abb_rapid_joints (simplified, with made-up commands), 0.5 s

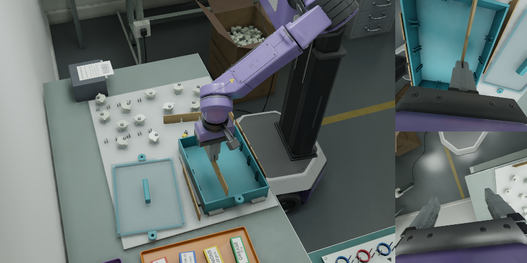R joints 156 28 54 127 -17 -79 90, 330 -75 274, 0 0 -100, 0 100 0, 94. L joints 157 52 -15 96 -34 -61 -72, 435 529 102, 0 0 -100, 99 12 0, 2. Torso joints 719. Base. Camera 646 1285 1036, -15 -67 -73, -98 20 1
T_ROB_R: MoveAbsJ [156.1,28.2,53.9,126.5,-16.7,-79.2,90.5], v10, fine, tool0;
T_ROB_R: g_MoveTo 94.0;
T_ROB_L: MoveAbsJ [157.2,52.2,-14.8,95.8,-33.7,-60.6,-72.5], v10, fine, tool0;
T_ROB_L: g_MoveTo 2.2;
Set_torso [719.5];
Set_base [0.0,0.0,0.0];

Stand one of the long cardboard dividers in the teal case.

T_ROB_L: MoveAbsJ [149.4,54.2,-11.9,94.2,-37.0,-55.1,-73.3], v80, fine, tool0;
T_ROB_L: g_MoveTo 0.0;
